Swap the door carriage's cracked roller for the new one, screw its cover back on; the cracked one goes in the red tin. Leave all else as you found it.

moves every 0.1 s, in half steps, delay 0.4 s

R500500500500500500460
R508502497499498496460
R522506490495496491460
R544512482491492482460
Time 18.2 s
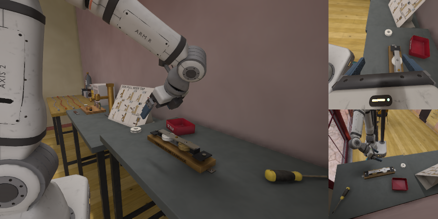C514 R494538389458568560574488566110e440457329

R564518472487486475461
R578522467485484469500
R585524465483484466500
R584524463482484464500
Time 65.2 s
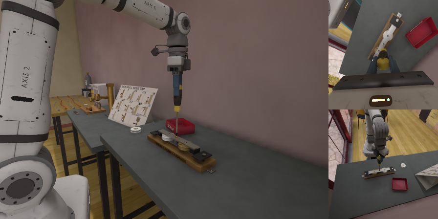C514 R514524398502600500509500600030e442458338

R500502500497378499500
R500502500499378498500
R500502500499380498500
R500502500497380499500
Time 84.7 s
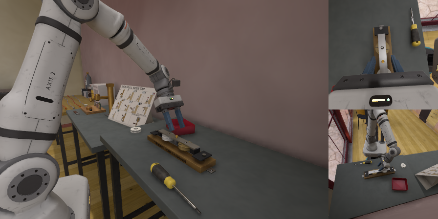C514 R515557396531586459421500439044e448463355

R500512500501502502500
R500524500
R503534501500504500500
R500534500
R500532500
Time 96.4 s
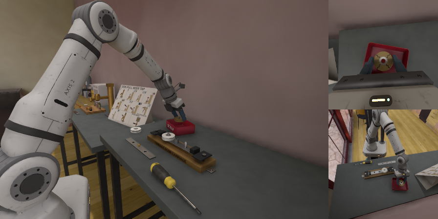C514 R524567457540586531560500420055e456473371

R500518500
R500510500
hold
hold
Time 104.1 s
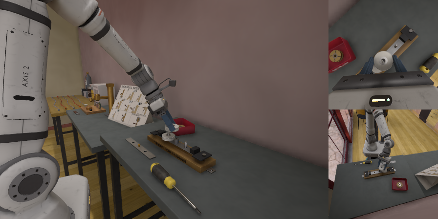C514 R513558399551586495489500401055e436458339

R512508485500508500500
hold
hold
hold
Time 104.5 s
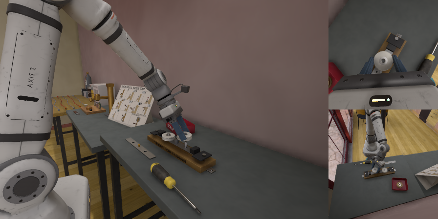C514 R523562387549585482466500406055e442459342

hold
R500506500
R498512501
R498516501
R500516500
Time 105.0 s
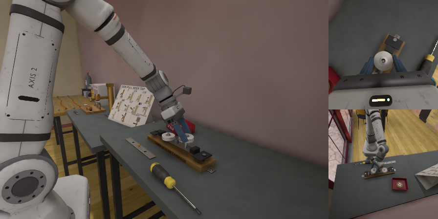C514 R524562387549585482465500406055e443459343

R500520500
R500524500
R500522500
R500518500
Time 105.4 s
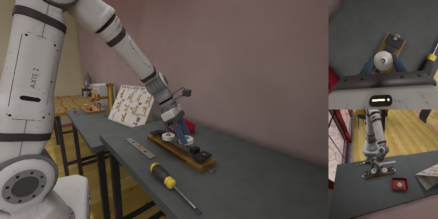C514 R524565387549585482465500406055e444459344

R499512498
hold
hold
R500500500500500500513
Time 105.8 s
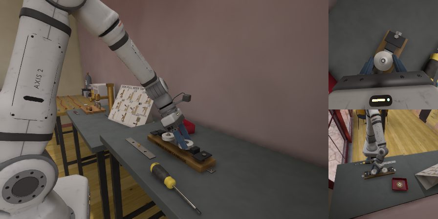C514 R524569387549585482465500406055e445460345

hold
hold
hold
R500498500
R500486500
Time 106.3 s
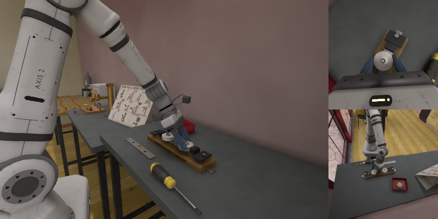C514 R524570387549585482466501406055e446460346

R498472501500502500476
R484456504500506500500
R467448510500512500500
R435452521500522500500
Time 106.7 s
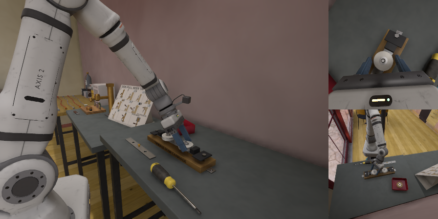C514 R524570387549585482466500406068e446460346

R408468529498532501500
R392486535499536503500
R387498535501536502500
R387510535501536502500
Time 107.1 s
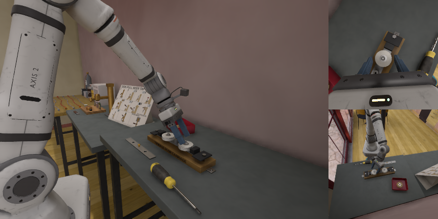C514 R519561388548585480460501408053e440459342

R389520534500536500500
R403538531499536503500
R419550523499532503500
R448548515501524502500
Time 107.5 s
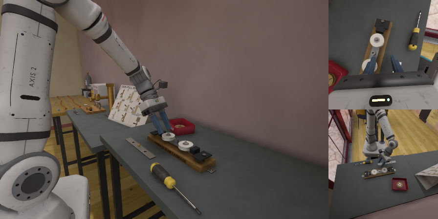C514 R498558395542585469439501420044e436459345

R471536508500516500500
R488518502
R496508501501504502500
R498502501
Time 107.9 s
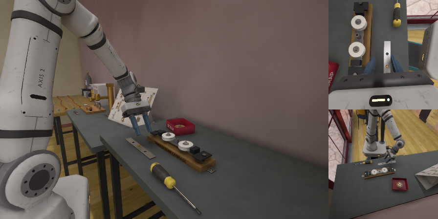C514 R479566401533585460423500436044e436461355

hold
hold
R498512501
R499526503
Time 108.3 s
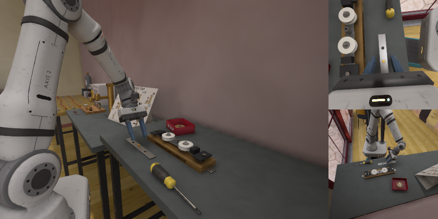C514 R477570402531586459419500441044e436462357

R497536503
R497538503
R498534501
R500528500
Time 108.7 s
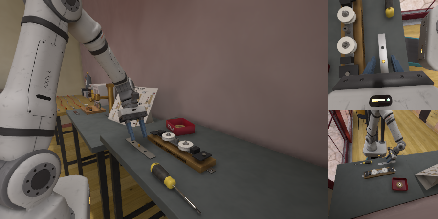C514 R477570402530586459419500441044e436462358

R500516500
hold
hold
R500502500500500500494
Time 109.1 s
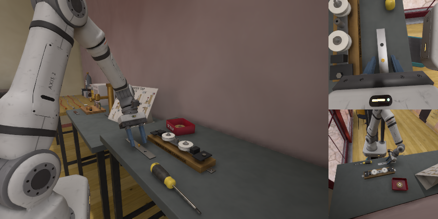C514 R476578403530586459419500441044e438464363

hold
hold
R500502500501500502494
R500502500501500502494
R500502500500500500494
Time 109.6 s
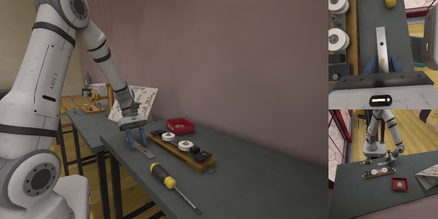C514 R476579403531586459419501441044e438465364

R499502498500500500494
R499502498500500500494
hold
R499502498500500500494
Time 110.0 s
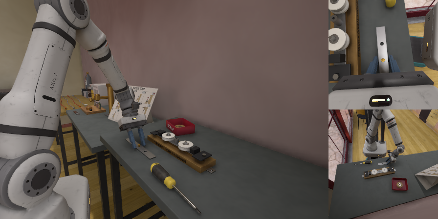C514 R476579403531586459419500441029e438465364

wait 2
R502498499
R502494499
R502488499
R500482500
R502476499
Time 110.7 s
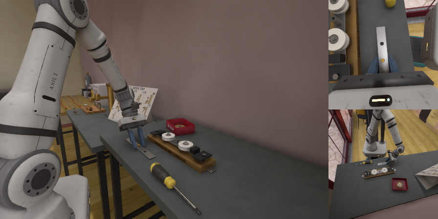C514 R476579403531586459419501441028e438465363

R506470500
R523462498
R543454495
R569448492
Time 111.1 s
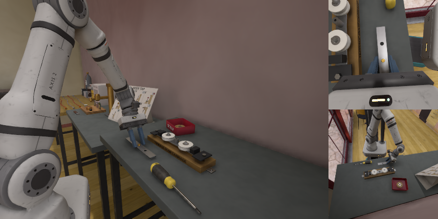C514 R476577403531586459419501441028e437464361

R585448488500498500500
R595452486
R598458488
R596468488
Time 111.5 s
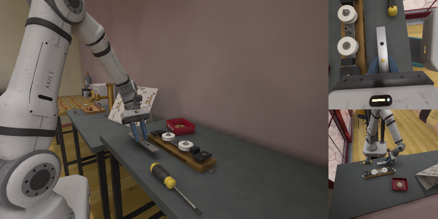C514 R482569402530586459419500441028e439462357

R591480488
R571500491
R547516494
R521524499
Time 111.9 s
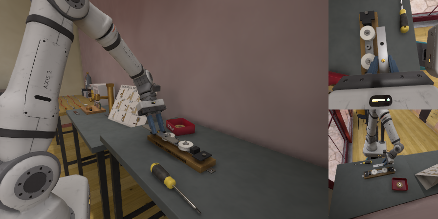C514 R502560399530586459420500440028e444462355

R506522500
R500512500
hold
hold
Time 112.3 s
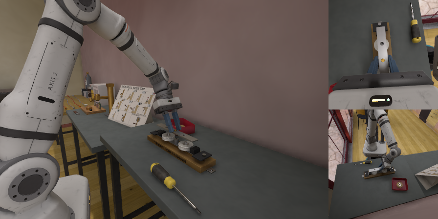C514 R515561397530586459420500441028e449464357

hold
hold
R497502499
R497504497
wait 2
R500498500
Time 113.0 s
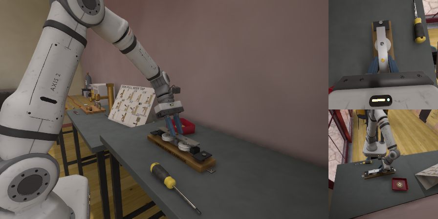C514 R515563397531586459420500440028e450465358

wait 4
R502498499
hold
R500498500
hold
hold
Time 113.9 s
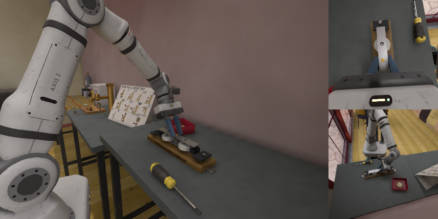C514 R515564397531586459420500440028e450465358

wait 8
R498500501
R498502501
R500506500
R499508498
R499510498
R498508501
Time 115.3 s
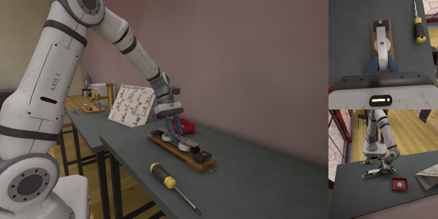C514 R515564397531586459420500440028e450465358

R498506501
hold
hold
R499504498500500500516
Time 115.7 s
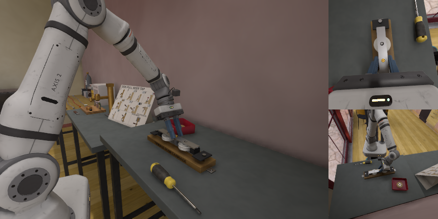C514 R515566397531586459420500441028e451465359

hold
hold
R500502500
hold
hold
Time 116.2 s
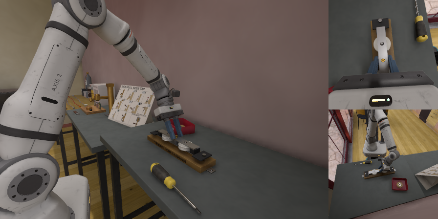C514 R515567397531586459420500440033e451465359

R500494500
R500484500
R497468491497498497500
R489454476489498493500
R480456456480500486510
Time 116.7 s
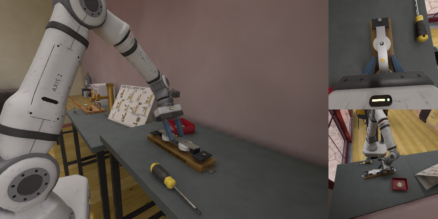C514 R515567397531586459420500440044e451465359

R468472435474500482500
R460490421473500478500
R458502415471500479500
R458510415471500479500
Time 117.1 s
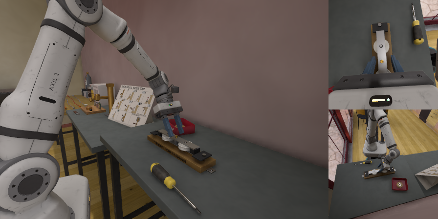C514 R513560394534583455420500440044e447463355

R459516417469500479500
R460520421471500479500
R464526430473500480500
R472526446477500485500
